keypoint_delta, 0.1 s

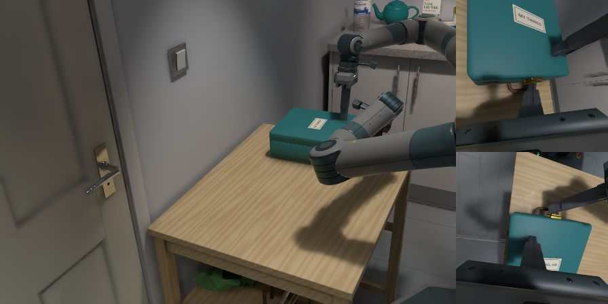R 371 739 1608, -8 99 -15, -45 -17 -88, 0. L 423 790 1512, -8 76 64, 38 -57 73, 0. Base. Camera 858, -3 47 88, 100 7 0

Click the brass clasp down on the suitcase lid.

R500504500503500504499498496 L499499499500497504497503497
